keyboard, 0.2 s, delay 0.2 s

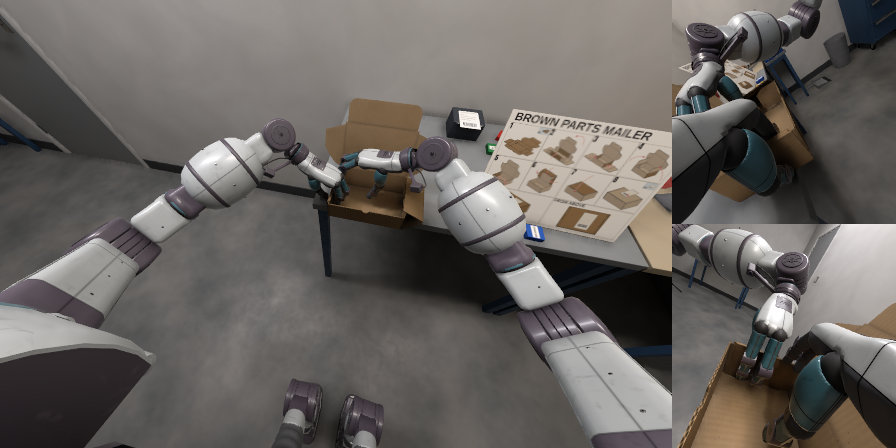R 66 533 496, -36 93 10, -81 -36 45, 93, tips 21 2 153, 30 117 154, 6 114 155. L -14 575 464, 16 99 -3, -96 17 24, 4, tips 22 -48 151, 30 -72 154, 6 -72 153. Base. Camera 1381, 0 84 54, 100 0 0

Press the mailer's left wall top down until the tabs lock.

R> d3 f6 x12 index 0 -2 0 L> x4
